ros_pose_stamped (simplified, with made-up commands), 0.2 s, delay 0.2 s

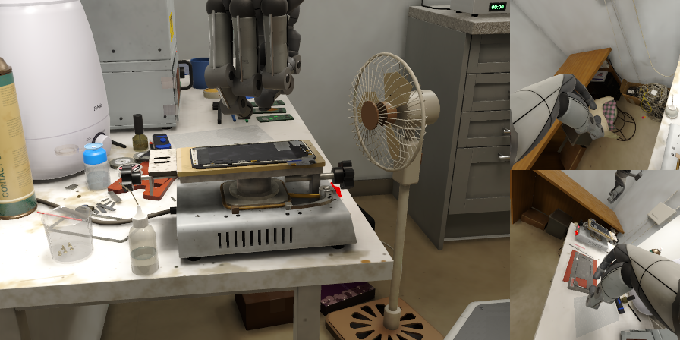R 610 -150 149, 3 6 -100, 34 94 7, 6, tips 17 35 122, 18 67 124, 7 47 80, -11 44 71. L 713 388 207, 0 0 -100, -58 -82 0, 6, tips 17 -35 122, 19 -66 124, 7 -47 80, -11 -44 71. Camera 756 804 325, -9 -92 -38, -99 10 -2
right_pose: {position: {x: 0.6103, y: -0.1499, z: 0.1486}, orientation: {x: 0.173, y: 0.984, z: 0.032, w: 0.010}}
right_gripper: {position: 0.0057}
right_thumb: {thumb_x: 0.0171, thumb_y: 0.0350, thumb_z: 0.1222}
right_index: {index_x: 0.0184, index_y: 0.0669, index_z: 0.1236}
right_middle: {middle_x: 0.0066, middle_y: 0.0469, middle_z: 0.0798}
right_ring: {ring_x: -0.0109, ring_y: 0.0436, ring_z: 0.0712}
left_pose: {position: {x: 0.7132, y: 0.3878, z: 0.2075}, orientation: {x: -0.953, y: 0.302, z: 0.001, w: 0.001}}
left_gripper: {position: 0.0055}
left_thumb: {thumb_x: 0.0171, thumb_y: -0.0348, thumb_z: 0.1220}
left_index: {index_x: 0.0187, index_y: -0.0662, index_z: 0.1236}
left_middle: {middle_x: 0.0066, middle_y: -0.0470, middle_z: 0.0801}
left_ring: {ring_x: -0.0111, ring_y: -0.0438, ring_z: 0.0710}

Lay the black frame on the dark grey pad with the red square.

finished: true
